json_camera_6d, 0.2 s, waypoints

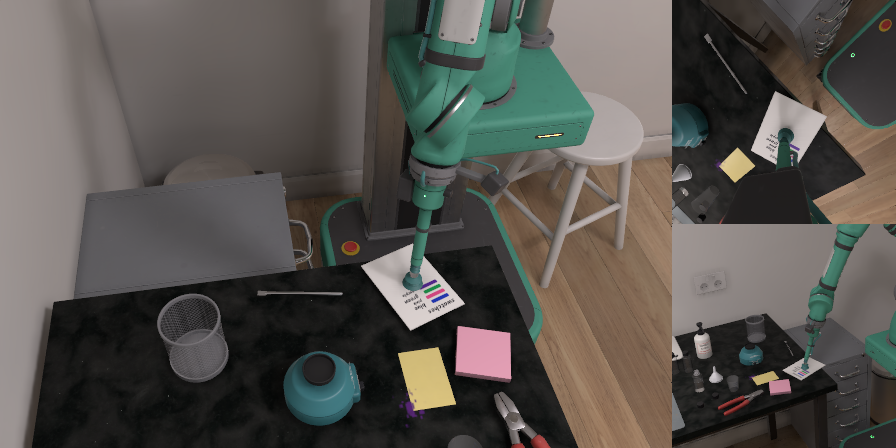R 117 103 1021, -8 83 55, 43 -47 77, 0. Camera 1571, 0 -67 -74
{"arm": {"position": [0.117, 0.103, 1.021], "rotation": [-0.902, -0.296, 0.316, 0.425, -0.473, 0.772], "gripper": 0.000}}

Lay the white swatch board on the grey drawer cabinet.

{"arm": {"position": [0.109, 0.080, 1.002], "rotation": [-0.895, -0.301, 0.330, 0.435, -0.421, 0.796], "gripper": 0.000}}
